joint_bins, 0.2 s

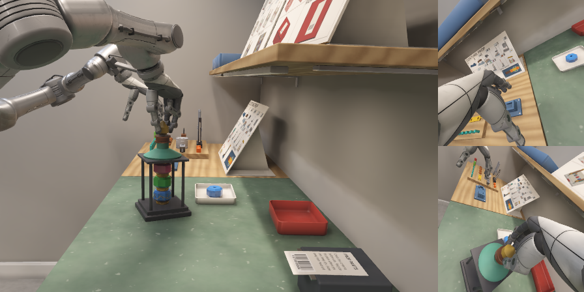R joints 122 73 -101 100 -65 53 -170, 583 -137 231, 1 -1 -100, 79 62 1, 24, tips 15 30 134, 26 71 135, 6 69 136, -11 46 60. L joints 83 75 -49 124 78 -91 68, 603 249 216, 0 0 -100, -100 -1 0, 104, tips 9 10 133, 25 -112 135, 6 -113 135, -11 -113 131. Torso joints 523. Base. Camera 352 -1077 360, 38 91 -18, 93 -38 3

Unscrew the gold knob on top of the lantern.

126 128 129 127 130 128 123 60 128 119 130 128 132 129 128 134 130 128 128 128 128 128 128 128 128 128 128 255 128 128 128 128 128 128 128 128 128 128 128 128 128 128 128 128
